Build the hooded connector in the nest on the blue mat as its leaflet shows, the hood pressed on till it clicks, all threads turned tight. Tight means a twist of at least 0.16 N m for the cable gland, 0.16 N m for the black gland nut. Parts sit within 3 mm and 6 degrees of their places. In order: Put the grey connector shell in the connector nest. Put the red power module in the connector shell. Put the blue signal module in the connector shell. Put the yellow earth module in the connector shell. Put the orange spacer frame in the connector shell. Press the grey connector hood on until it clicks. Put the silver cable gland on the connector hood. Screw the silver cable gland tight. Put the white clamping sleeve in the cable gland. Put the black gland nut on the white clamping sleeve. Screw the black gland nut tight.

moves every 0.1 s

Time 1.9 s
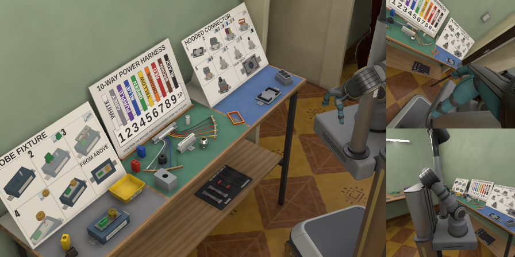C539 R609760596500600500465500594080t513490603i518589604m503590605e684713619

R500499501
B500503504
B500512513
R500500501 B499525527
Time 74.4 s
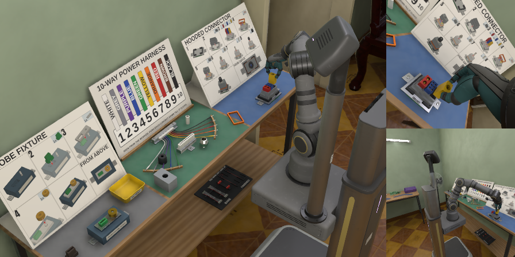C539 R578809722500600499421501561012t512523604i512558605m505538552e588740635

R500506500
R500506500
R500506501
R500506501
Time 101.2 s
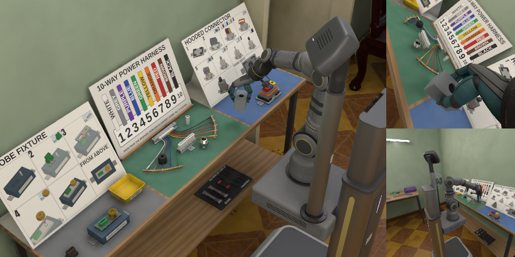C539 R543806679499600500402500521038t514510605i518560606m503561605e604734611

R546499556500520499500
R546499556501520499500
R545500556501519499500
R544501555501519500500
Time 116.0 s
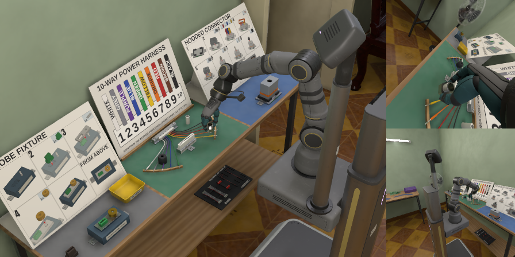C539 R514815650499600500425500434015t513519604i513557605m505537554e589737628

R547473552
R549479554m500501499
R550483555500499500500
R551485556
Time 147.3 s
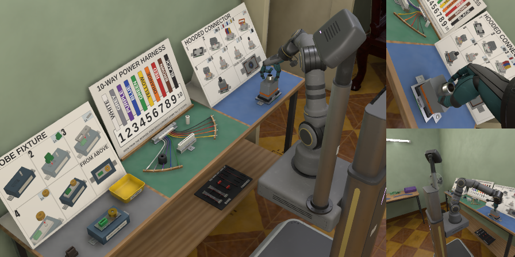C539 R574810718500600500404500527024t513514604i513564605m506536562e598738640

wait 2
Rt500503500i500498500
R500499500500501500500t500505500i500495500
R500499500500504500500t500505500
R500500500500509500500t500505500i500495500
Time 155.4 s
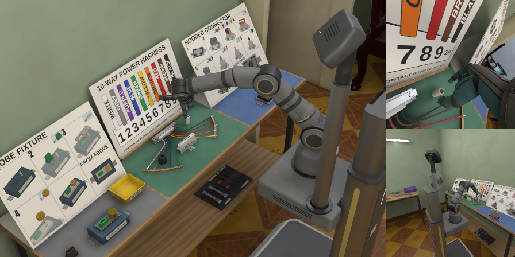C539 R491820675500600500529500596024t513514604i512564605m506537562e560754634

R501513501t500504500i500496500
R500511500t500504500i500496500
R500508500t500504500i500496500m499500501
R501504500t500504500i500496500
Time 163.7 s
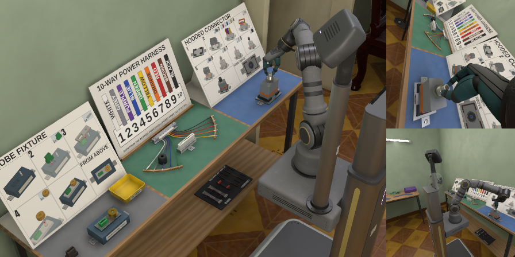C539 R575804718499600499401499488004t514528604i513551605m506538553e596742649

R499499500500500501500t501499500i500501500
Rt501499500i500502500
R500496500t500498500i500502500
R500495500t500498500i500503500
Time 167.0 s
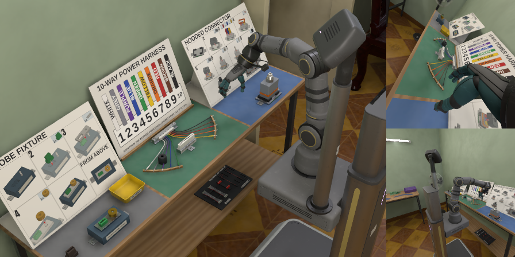C539 R533802680500600499409500459062t513502605i518576606m503576605e597736630

R447508452500489500500t500505500i500497500m500498500
R447509452500489501500t500499500i500500499m500501501
R447509453500489501500
R447510453500489501500i500501500m500501500
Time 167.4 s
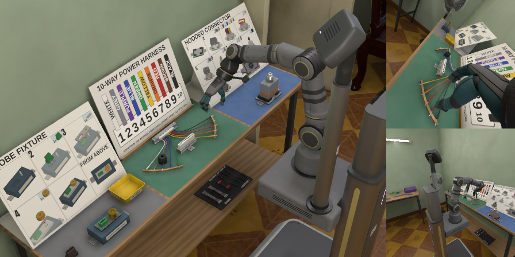C539 R514805662500600500415500447059t513504605i518575605m503576606e591736630

R447510453500489500500
R447511453500489501500
R447512453500489501500
R448514453500489501500
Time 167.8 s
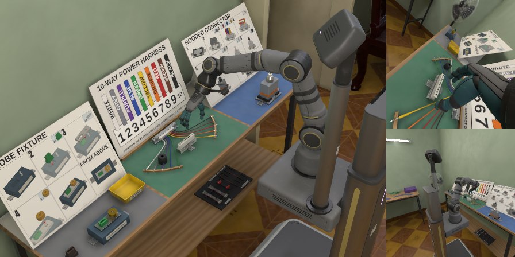C539 R495809645501600500423501436060t513503605i518576605m503576605e581740632

R448515453500489501500
R449516454500490501500
R452518458500491501500
R459519465500492501500
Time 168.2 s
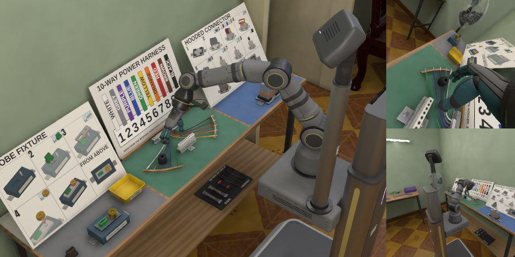C539 R477815628501600500432501426060t513503605i518576605m503576605e566748632

R470519474500494501500
R481517484500496501500
R490512493
hold
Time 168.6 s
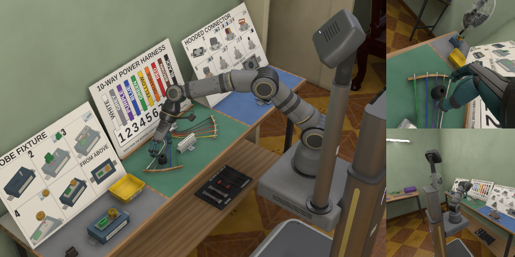C539 R468821620501600500437501422060t513503605i518576605m503576605e558756631

hold
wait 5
R501499501
hold
R501499502
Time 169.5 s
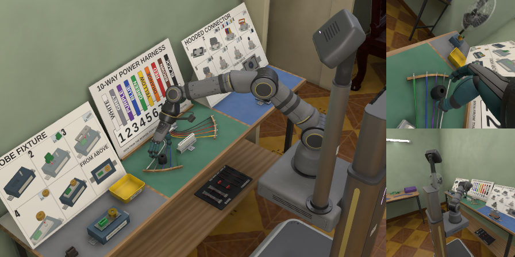C539 R468822620500600500437500422060t513503605i518576605m503576605e558756631

R501499501
R501499501
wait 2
R500504500t500502500i500498500m500497500
R500510500t500504500i500495500m500495500
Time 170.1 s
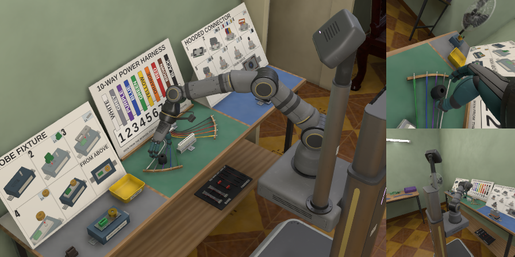C539 R468822620500600500437500422059t513504605i518575605m503575605e558756631

R500515499m500495500
R500517500t500504500i500495500m500495500
R500515500t500504500i500495500m500495500
R500511501t500504500i500495500m500495500
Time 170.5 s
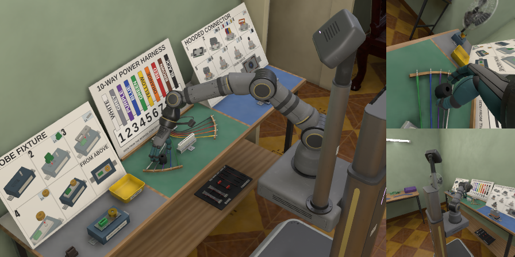C539 R468827620500600500437500422048t513508605i518569605m503569605e556757632

R501506500t500504500i500495500m500495500
R501502500t500504500i500495500m500495500
Rt500504500i500495500m500495500
Rt500504500i500495500m500495500
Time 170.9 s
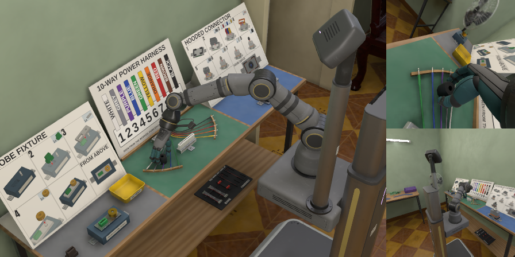C539 R468829620500600500437500422037t513513605i518563605m503563605e556758632

Rt500504500i500495500m500495500
Rt500505500i500495500m500495500
Rt500505500i500494500m500495500
Rt499500500i500499500m500497500
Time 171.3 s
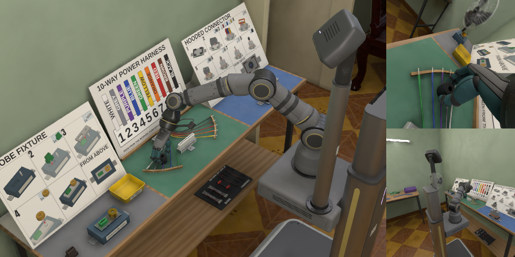C539 R468829620500600500437500422029t513516605i518558606m503558606e556758632

Rt500507499i500496499m500498499
Rt501514497i500493498m500497498
Rt502519496i500490497m500495498
hold
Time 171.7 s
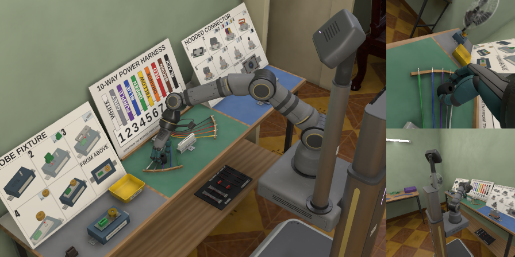C539 R468829620500600500437500422027t513517605i518557605m503557605e556758632

Rt501518496i499488497m500493498
R501497501
R502488503
R506475506
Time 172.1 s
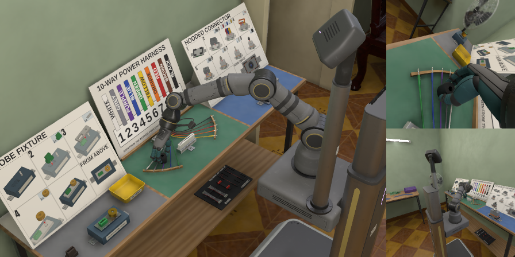C539 R468828620500600500437500422026t513518605i518556606m503557605e556757632

R517463516500501500500
R530456527500502500500
R542457538500503500500
R549462544499503500500
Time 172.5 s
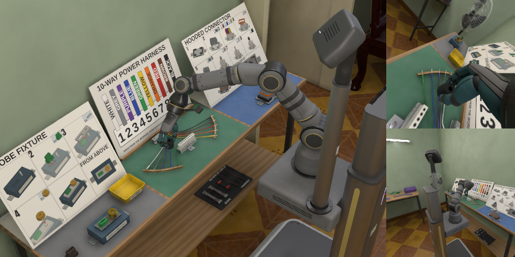C539 R477814628500600501435500424026t513518605i518556606m503557605e566749633

R552469547499504499500
R554473549500504499500
R555477550500504499500
R556480551500504499500
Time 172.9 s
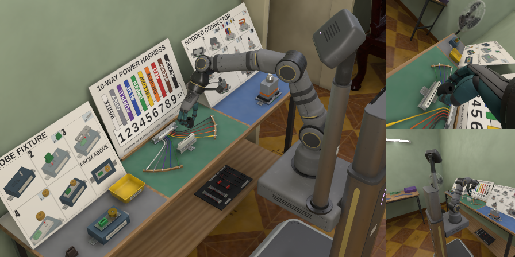C539 R495804645499600500432500427026t513518605i518556606m503557605e581741634

R557483551500504499500
R557484551500504499500
R557486552500504499500
R557488552500504499500
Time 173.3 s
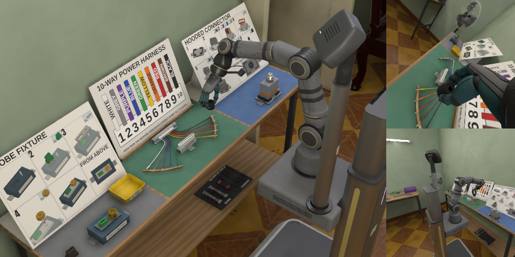C539 R515798663500600500428500431026t513518605i518556606m503557605e590737633

R557489552500504499500
R557490552500504499500
R558491553500504499500
R558493553500504499500
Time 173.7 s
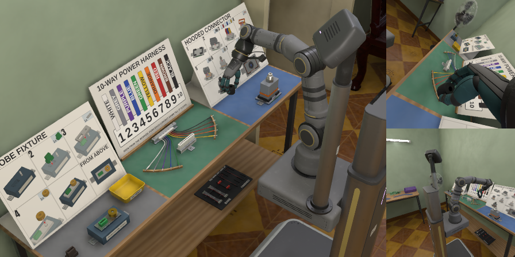C539 R535795681500600500424500434026t513518605i518556606m503557605e594737635

R558495553500504500500
R557496552500504500500e497508524
R557498552500504499500
R556500550500504499500
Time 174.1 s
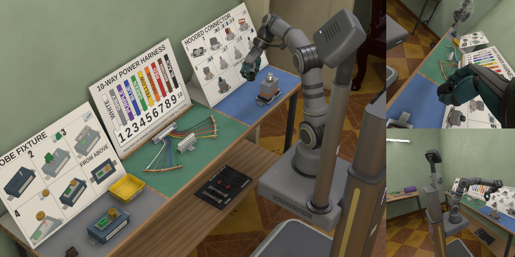C539 R556793700499600500421499438026t513518605i518556606m503557605e594740643

R553504548500504499500
R547507542500504500500
R533512531
R521515519
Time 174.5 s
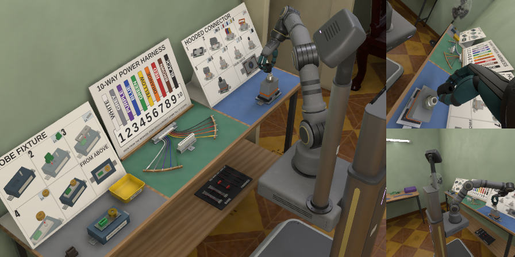C539 R572795715500600499419499442026t513518605i518556606m503557605e595746655

R509511509
R503505503
hold
R500500500
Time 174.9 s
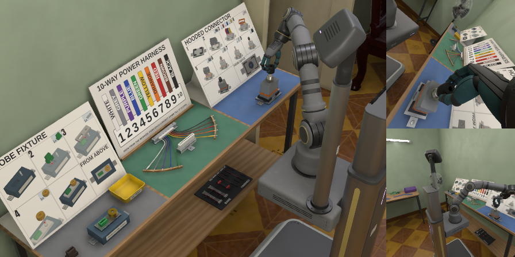C539 R575798717500600500418500442026t513518605i518556606m503557605e595747658

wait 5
R499500500
hold
hold
R499501499500500499500
R500502499
R500504499
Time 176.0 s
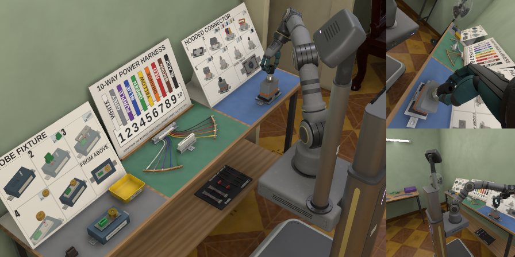C539 R575798717501600500418500442026t513518605i518556606m503557605e595747657

R500504499
R499505499499500499500
R499505500
R500505500
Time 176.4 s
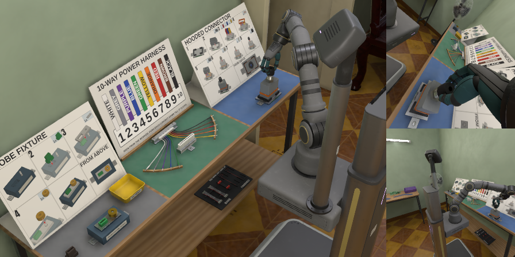C539 R575800717501600499418501442026t513518605i518556606m503557605e595747657

R500505500
R500505500
R499504501
R499503501
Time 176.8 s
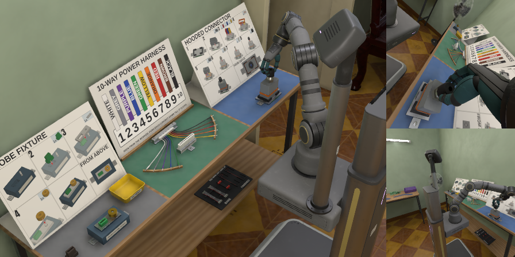C539 R575802717502600499418501442026t513518605i518556606m503557605e595747658

hold
hold
R500500499
hold
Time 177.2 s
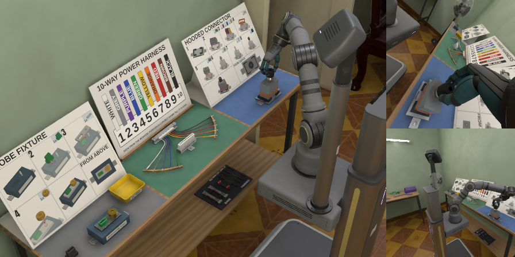C539 R575802717502600499418501442026t513518605i518556606m503557605e594747658

R501501499
hold
hold
R501500501
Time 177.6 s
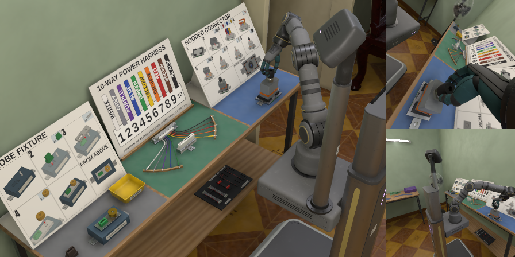C539 R575803717502600499418501442026t513518605i518556606m503557605e595747657

R500500502
R500501502
R499503500
R500505500
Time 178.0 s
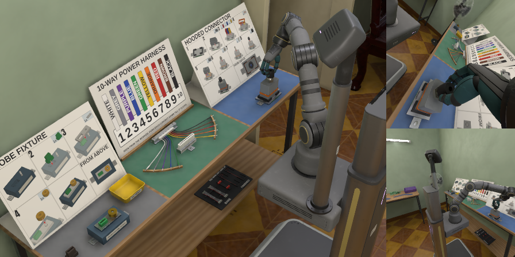C539 R575803717502600499418501442026t513518605i518556606m503557605e594747658

R500505500
R500504500
hold
hold
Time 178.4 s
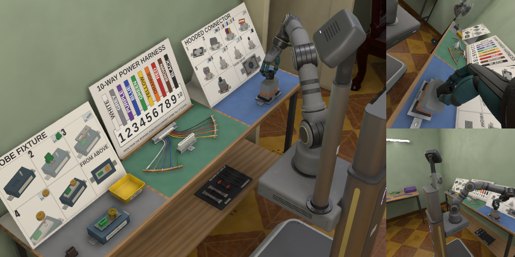C539 R575805717501600499418501442026t512518605i518556606m503557605e594747658

hold
R499501500500509500500
R499501500500519500500t502516496i499489497m501494499
R499501500500537500500i499490497
R499501501500552500500
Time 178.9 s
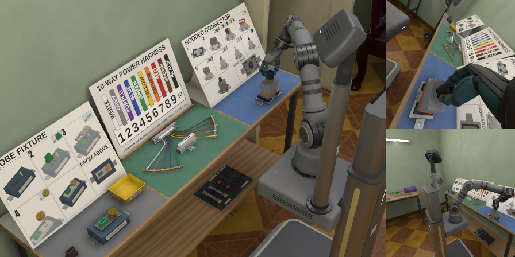C539 R575805717501600499408501460027t512517605i517556605m503557606e596745654

R499501501500562500500m501495498
R499501501500565500500
R499501501500566500500
R499501501500565500500
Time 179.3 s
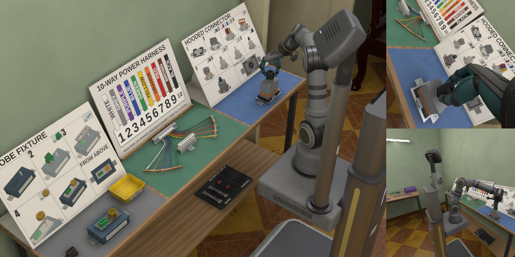C539 R574805717501600498407501536027t512517605i517556605m504557605e600737636

R500501501500560500500
R500501501501555500500
R500501501501550500500
R499501501501547500500t503515497
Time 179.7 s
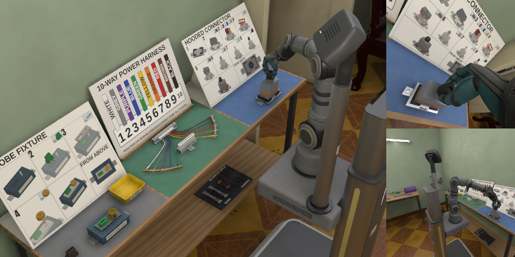C539 R574805717499600498452501588027t512518604i517557605m504558605e606734624

R499501501500546500500
R499501501500547499500
R500501501500551499500
R500501502500556499500
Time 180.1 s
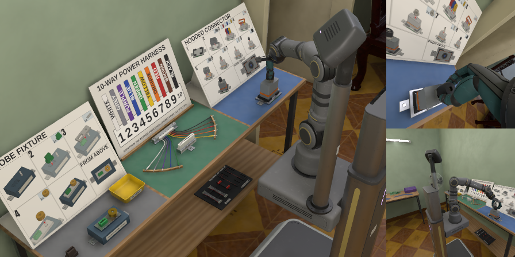C539 R574805718498600498508502600027t512518604i517557605m504558605e604734623

R500501502501561499500
R501501502501564499500
R501501501501566499500
R501501501500566499500
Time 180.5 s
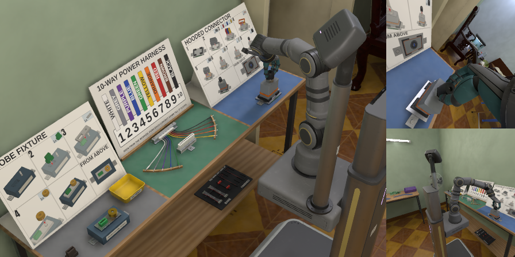C539 R575805718498600501574501567027t512518605i517556605m504558605e597736633

R501501500499566499500
R501501500499565499500
R500501500499559499500
R500501500500549499500
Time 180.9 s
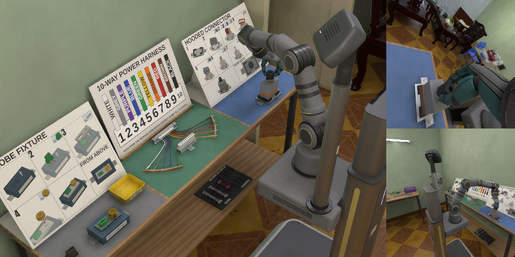C539 R575805718499600502600501494027t512518605i517556605m504558605e587744649

R500501500500530500500
R499501500500514500500
R499501500499504500500
Rt504515497m500494499
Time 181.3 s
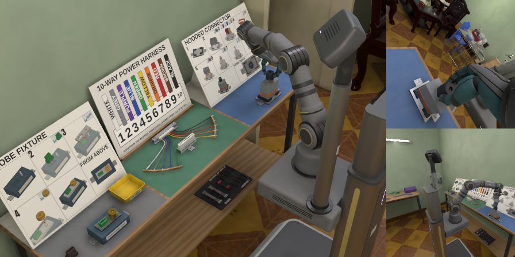C539 R575805718500600502595501469027t512518605i517557605m504558605e584748653

hold
R500500501500500500500
hold
hold
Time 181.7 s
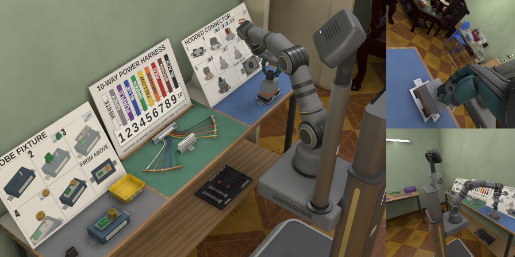C539 R575805718500600502595501468027t514517605i517556605m504557606e584748654

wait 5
R500500500500498500500t502514497i500491497m500495498
R499501500500493500500t501506499i500496499m500498499
R499501501499475500500t500499500i500501500m500501500
R498501501499456500500
